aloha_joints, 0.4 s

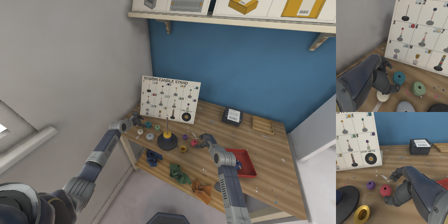R joints 13 1 -14 94 9 -43 44, 536 -139 56, 34 55 -77, 85 -52 0, 55, tips 15 12 124, 24 82 125, 7 82 125, -10 40 67, -21 39 60. L joints 43 34 -54 64 39 -35 39, 656 229 54, 31 -57 -76, -88 -47 0, 37, tips 15 -11 124, 15 -83 125, 6 -43 74, -10 -40 66, -21 -39 59. Torso joints 601. Base. Camera 114 9 705, 71 7 -70, 10 -100 0
[0.747, 0.598, -0.935, 1.111, 0.688, -0.604, 0.681, 0.39, 0.015, -0.011, 0.124, 0.015, -0.083, 0.125, 0.006, -0.043, 0.074, -0.010, -0.040, 0.066, -0.021, -0.039, 0.059, 0.220, 0.016, -0.248, 1.641, 0.150, -0.750, 0.762, 0.57, 0.015, 0.012, 0.124, 0.024, 0.082, 0.125, 0.007, 0.082, 0.125, -0.010, 0.040, 0.067, -0.021, 0.039, 0.060, 0.601, 0.000, 0.000, 0.000]

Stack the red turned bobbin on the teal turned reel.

[0.656, 0.603, -0.932, 0.993, 0.655, -0.500, 0.728, 0.34, 0.015, -0.014, 0.124, 0.015, -0.079, 0.125, 0.006, -0.043, 0.073, -0.010, -0.040, 0.066, -0.022, -0.039, 0.060, 0.184, 0.040, -0.276, 1.511, 0.095, -0.637, 0.840, 0.50, 0.015, 0.017, 0.124, 0.024, 0.080, 0.125, 0.007, 0.080, 0.125, -0.010, 0.040, 0.066, -0.021, 0.039, 0.059, 0.601, 0.000, 0.000, 0.000]
